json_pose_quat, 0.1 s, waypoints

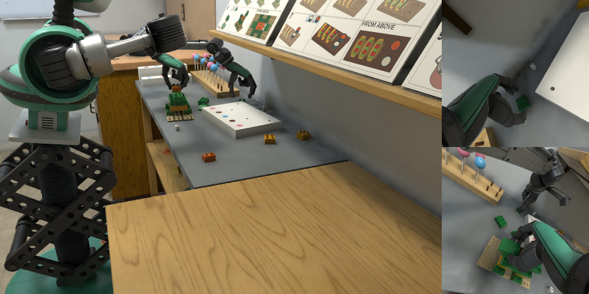R 433 141 917, 2 1 -100, 99 -13 2, 25, tips 15 26 124, 24 66 125, 5 67 124, -10 43 56, -22 42 51. L 695 107 865, 0 -1 -100, -93 36 0, 52, tips 15 -13 125, 24 -81 126, 6 -80 126, -10 -40 66, -21 -39 59. Base. Camera 162 -1233 1267, 29 87 -40, 95 -32 -1
{"right": {"position": [0.433, 0.141, 0.917], "rotation": [0.003, 0.752, 0.659, 0.014], "gripper": 0.025, "thumb": [0.015, 0.026, 0.124], "index": [0.024, 0.066, 0.125], "middle": [0.005, 0.067, 0.124], "ring": [-0.010, 0.043, 0.056], "little": [-0.022, 0.042, 0.051]}, "left": {"position": [0.695, 0.107, 0.865], "rotation": [0.004, 0.564, -0.826, 0.004], "gripper": 0.052, "thumb": [0.015, -0.013, 0.125], "index": [0.024, -0.081, 0.126], "middle": [0.006, -0.080, 0.126], "ring": [-0.010, -0.040, 0.066], "little": [-0.021, -0.039, 0.059]}, "base": [0.000, 0.000, 0.000]}

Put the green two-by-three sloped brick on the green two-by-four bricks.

{"right": {"position": [0.433, 0.141, 0.913], "rotation": [-0.001, 0.748, 0.664, 0.004], "gripper": 0.022, "middle": [0.006, 0.067, 0.124], "ring": [-0.010, 0.042, 0.056], "little": [-0.021, 0.041, 0.052]}, "left": {"position": [0.696, 0.107, 0.864], "rotation": [0.005, 0.564, -0.826, 0.004], "thumb": [0.015, -0.014, 0.125], "middle": [0.006, -0.081, 0.126], "ring": [-0.010, -0.040, 0.065]}, "base": [0.000, 0.001, 0.001]}
